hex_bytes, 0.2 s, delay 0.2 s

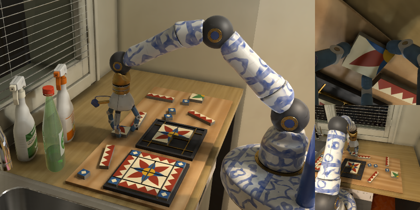R -104 694 1163, 0 100 1, 21 -1 98, 58, tips 0 -35 146, 34 19 147, -34 18 147. Base. Camera 725, 2 45 89, 100 -4 0

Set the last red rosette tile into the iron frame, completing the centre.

6D17E073381A85082DB21800800800800800800800800800800800800
